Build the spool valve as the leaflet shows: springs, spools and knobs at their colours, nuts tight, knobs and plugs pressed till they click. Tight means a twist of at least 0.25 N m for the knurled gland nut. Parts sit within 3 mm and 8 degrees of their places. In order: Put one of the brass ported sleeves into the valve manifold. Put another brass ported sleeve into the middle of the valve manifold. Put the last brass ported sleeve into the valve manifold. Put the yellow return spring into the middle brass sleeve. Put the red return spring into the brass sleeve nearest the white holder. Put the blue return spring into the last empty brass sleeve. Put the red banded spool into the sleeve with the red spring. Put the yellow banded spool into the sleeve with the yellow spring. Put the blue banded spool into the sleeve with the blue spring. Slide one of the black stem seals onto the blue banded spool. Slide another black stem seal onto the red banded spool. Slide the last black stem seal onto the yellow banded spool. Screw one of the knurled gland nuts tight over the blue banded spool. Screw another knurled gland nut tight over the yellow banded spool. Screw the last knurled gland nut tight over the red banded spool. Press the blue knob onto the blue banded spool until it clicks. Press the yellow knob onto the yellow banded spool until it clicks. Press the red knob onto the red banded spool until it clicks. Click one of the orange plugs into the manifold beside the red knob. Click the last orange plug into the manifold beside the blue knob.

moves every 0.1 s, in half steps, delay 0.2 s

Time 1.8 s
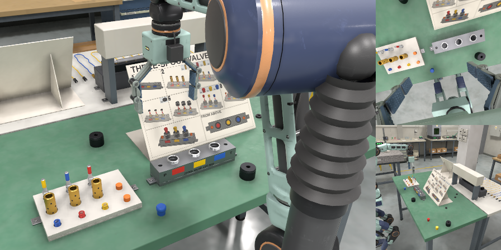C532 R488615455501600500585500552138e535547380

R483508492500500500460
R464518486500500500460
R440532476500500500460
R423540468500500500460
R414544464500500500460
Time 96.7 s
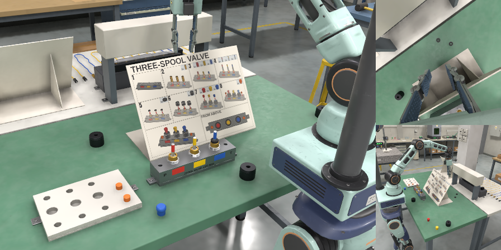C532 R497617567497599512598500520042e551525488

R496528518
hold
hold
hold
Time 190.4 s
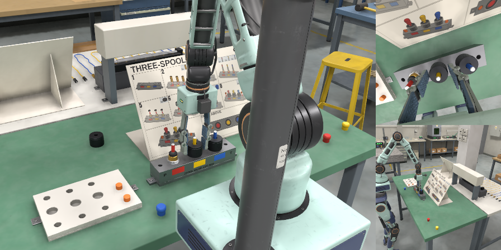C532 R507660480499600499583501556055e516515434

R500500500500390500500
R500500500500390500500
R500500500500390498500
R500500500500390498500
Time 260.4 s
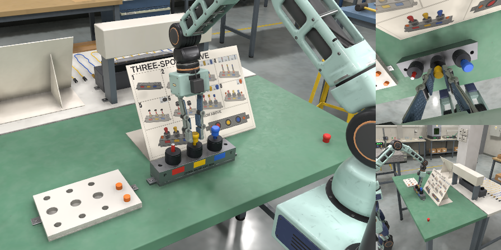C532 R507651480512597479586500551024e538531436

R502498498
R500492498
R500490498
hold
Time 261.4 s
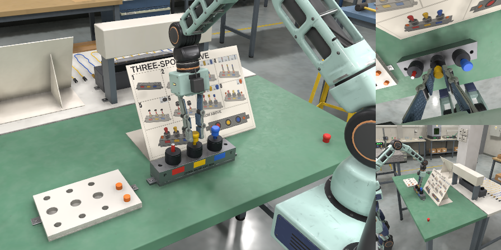C532 R507650480512597479586500552025e539530436

hold
hold
R502484500
R506466501
R525460508502500502500
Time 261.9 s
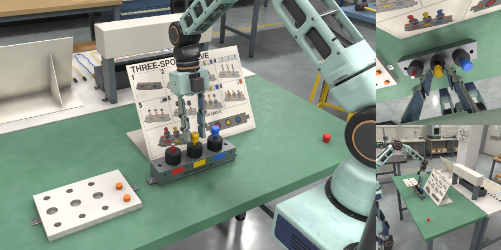C532 R507650480512597479586500552036e539531436

R548466515503500503500
R574480527503500503500
R589496532504500501508
R599506536506500501500
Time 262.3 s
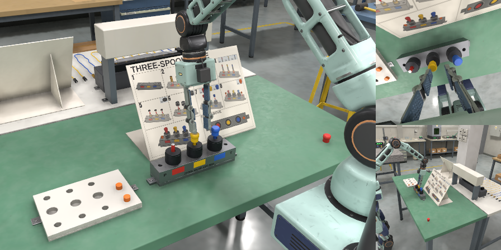C532 R512642482511597480586501552036e544525434

R601510535505500503500
R599514534505500503500
R599520534506500501500
R599522534506500501500
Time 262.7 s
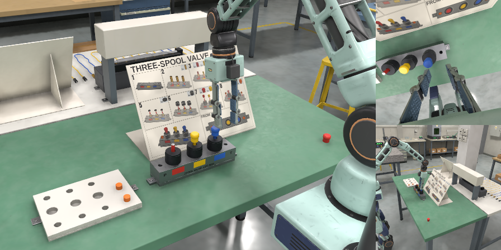C532 R533643489509598484586501552044e553521435

R599522534506500501500
R599522534505500503500
R597522536505500503500
R597522534506500501500
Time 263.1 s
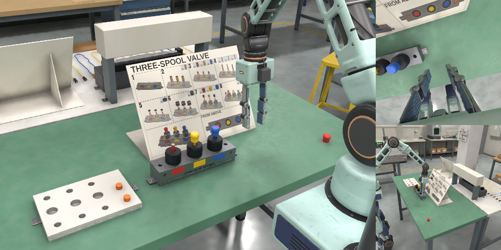C532 R554647497507599487586501552044e562521439

R599522534506500501500
R597522534506500501500
R599522536506500501500
R599522534506500501500
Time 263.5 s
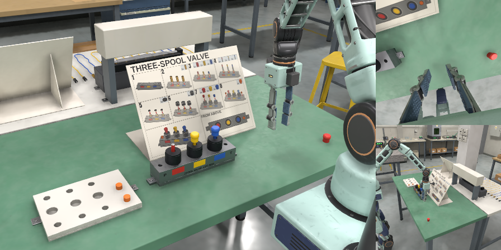C532 R575652504504599491586501552044e572523445

R599522534507500504500e548522525
R597522534507500504500e550526525
R595524533506500501500e554528524
R591526532506500501500
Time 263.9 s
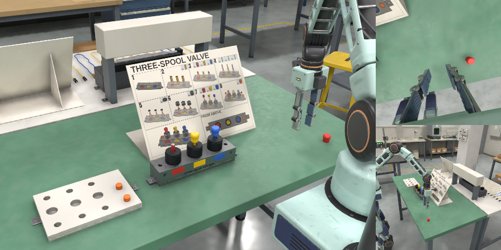C532 R597657512502600495586501552044e583528451

R580528528506500501500
R555528518
R530526511
R511514505
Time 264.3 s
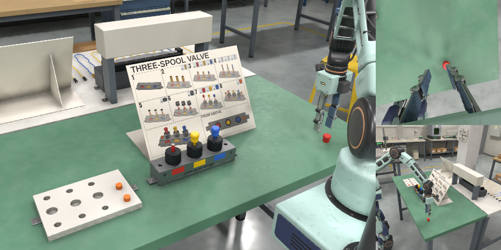C532 R616663519500600499586501552044e595535456

R504504501502500500500
hold
hold
R498514502
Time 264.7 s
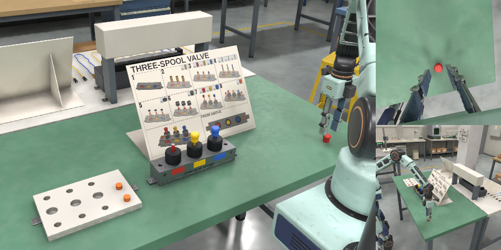C532 R620666520500600499586501552044e598538458

R498528502
R498532500
R500524500
R500516500
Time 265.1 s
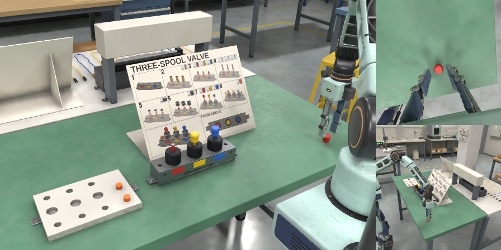C532 R620669520500600500586501552044e598540459

R500510500
hold
hold
R500500502500500500460
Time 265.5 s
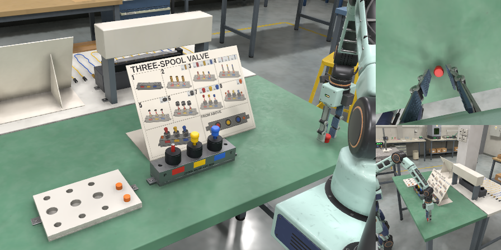C532 R620673520500600500586501552044e599542461

R500500502500500500460
R500500500500500500460
hold
hold
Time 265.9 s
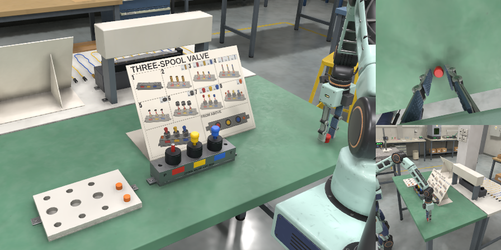C532 R620673520500600500586501552030e599542461

hold
hold
hold
R498482500
R493464496
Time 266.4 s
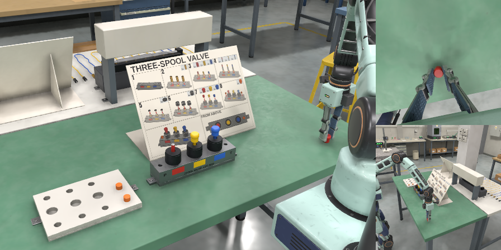C532 R620673520500600500586500552024e599542461

R472452488
R449452479
R424458471
R407468465
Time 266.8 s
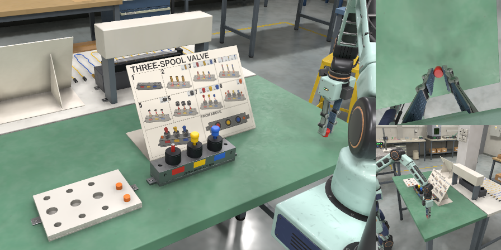C532 R616666519500600500586500552024e597537458

R400474461
R398476461
R398474461
R400474461
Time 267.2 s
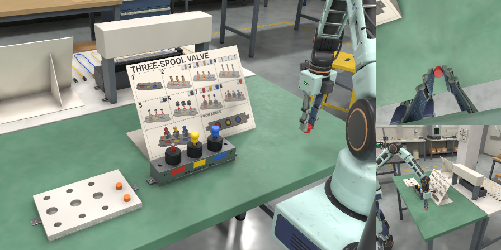C532 R596658511500600500586500552024e586527451

R400474462
R400476462
R398474461
R400474462
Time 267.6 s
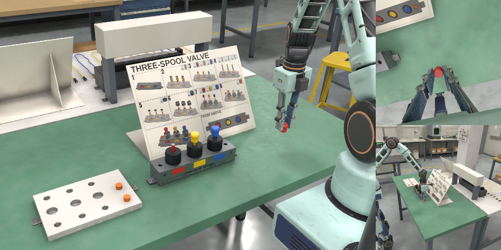C532 R574653502500600500586500552024e575520442

R402476462
R400476462
R398474461
R400474462
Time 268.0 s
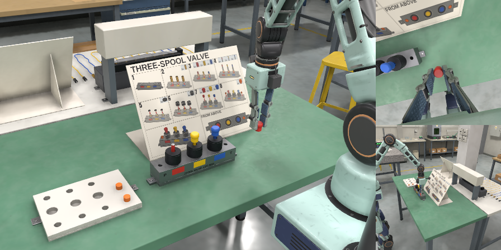C532 R553647494500600500586500552024e566515434

R402476462500500502500
R400478461
R400480462
R398484461498500502500
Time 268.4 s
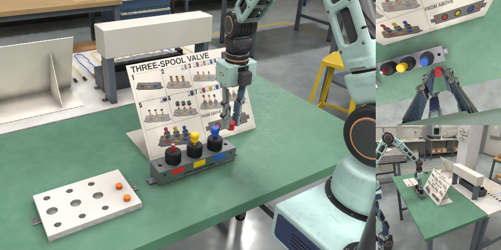C532 R531642485500600500586500552024e558513426

R398486459e460508477
R398486461
R404490462
R417498467
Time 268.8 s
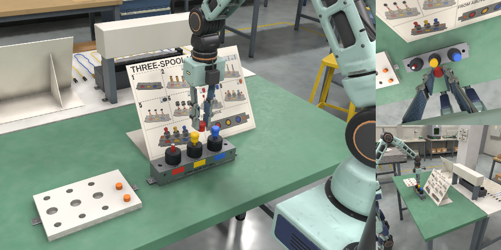C532 R505638476500600499586500551024e548514420

R442510477
R466516488
R487512495
R498502500
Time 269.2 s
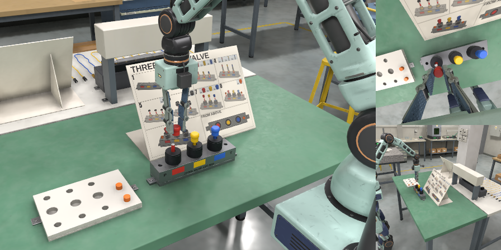C532 R493639470500600499586500551024e542517419

hold
hold
R500514502
R500526502502500500500
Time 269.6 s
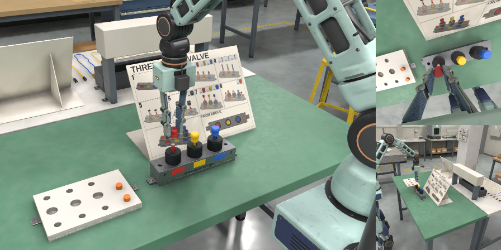C532 R492639470499600499586501551024e541517419

R500528502
R500526500502500498500
R500522500
R500520500
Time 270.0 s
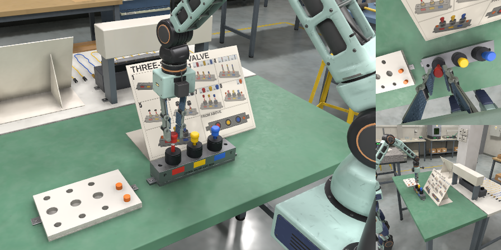C532 R492644471500600500586500551024e540519420

R502520500
R502520500
R500518500
R500520500500500500500
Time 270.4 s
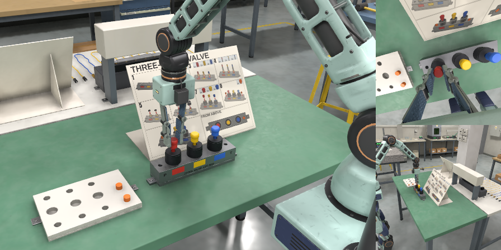C532 R492649471500600501586500551024e538521421

R500522500
hold
R502520498
hold
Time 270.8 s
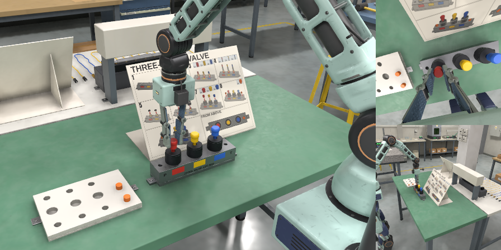C532 R492649471499600501586500551024e537521422

hold
R502512498
R502506498
R502498498
R502492498
R500490500
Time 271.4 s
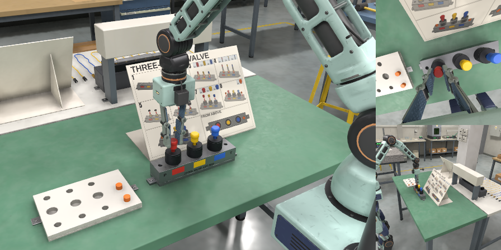C532 R492649471499600501586500551024e538521421

hold
hold
R502498500
R502500500500500500512
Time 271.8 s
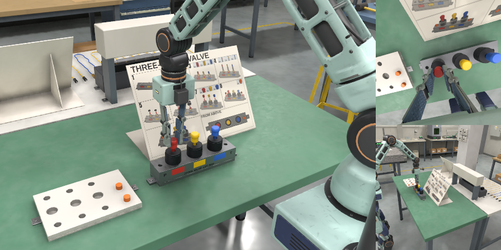C532 R492649471500600501586500551024e538521421

hold
hold
hold
hold
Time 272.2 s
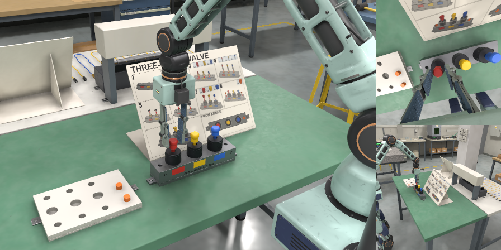C532 R492649471500600501586500551036e538521421

hold
R498486498
R495470497
R484466490500504500500
R467474481500508500500
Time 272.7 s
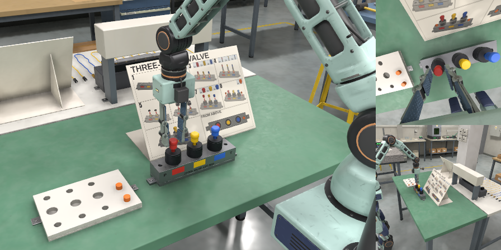C532 R492647470500600501586500551036e538520421

R446498468500510500500
R431520460498512500497
R424540456498516500500
R424548456500516500500
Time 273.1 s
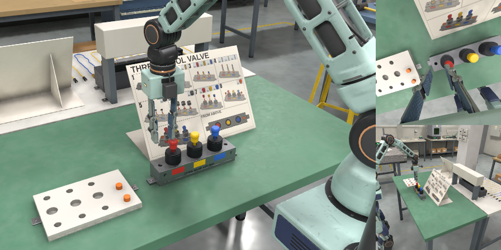C532 R483643465500600501589500546036e537520417

R426550457500514502500
R427550457500514502500
R432550463500514502500
R440552466500512502500
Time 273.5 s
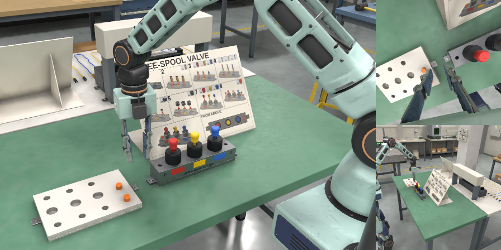C532 R465655455501600500594499534033e522531414

R460544477500508502500
R478534487500504502500
R491516496500502502500
R498504500
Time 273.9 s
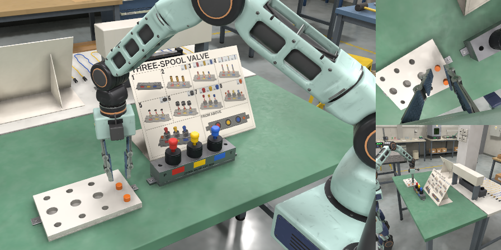C532 R456664450501600500596499528033e515539413

hold
hold
R504512499
R507524497
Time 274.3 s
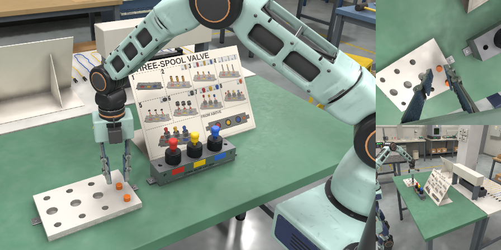C532 R455665449500600500596500528033e514540413

R504526499
R500520500
R498514500
R498508500
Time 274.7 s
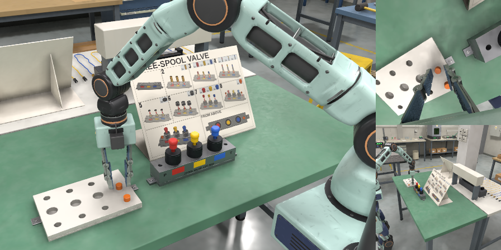C532 R456669449500600500596500528033e513542414

hold
hold
R500500500500500500467
hold
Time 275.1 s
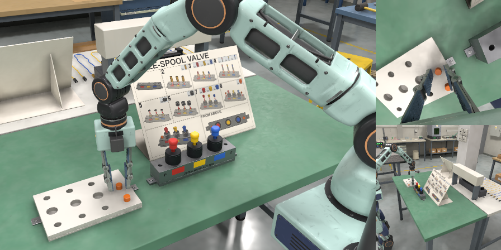C532 R456671449500600500596500528033e513543414

hold
hold
hold
hold
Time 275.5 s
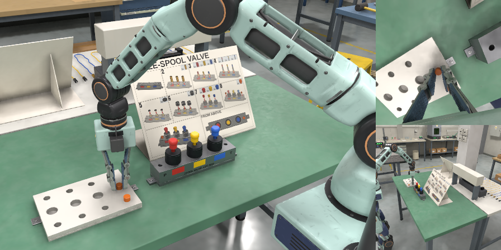C532 R456671449500600500596500528017e513543414

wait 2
R500484500
R502464500500502500500
R509446504500512500500
R520440511500524500500
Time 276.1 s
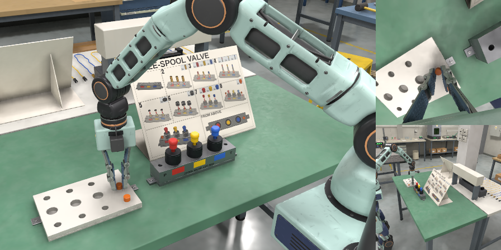C532 R456670449500600500596500528017e513542414

R536450520500548500500
R551462530498570500500
R560470536498582500500
R563472539498588498500
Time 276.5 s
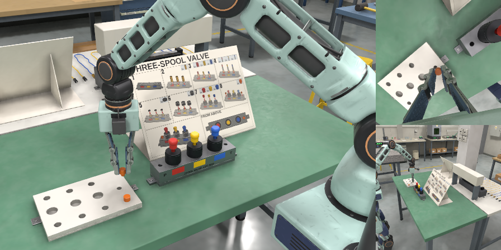C532 R460658452499600500600501507017e518534411

R566474537498590498500
R562478534498586500500
R553492530500574500500
R540508525500556498500
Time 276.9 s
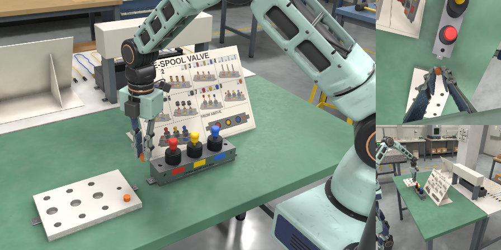C532 R474652459500600499584500445017e523528410

R523522515500534498500
R511528506500514498500
R504520501e488510497
hold
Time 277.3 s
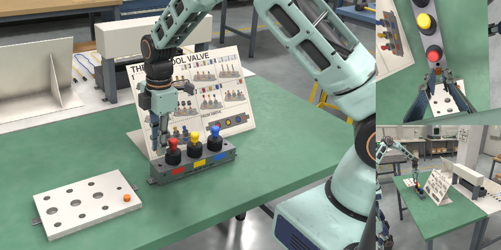C532 R483652465500600499553500415017e524527410

hold
hold
R498512502
R498524502502500500500
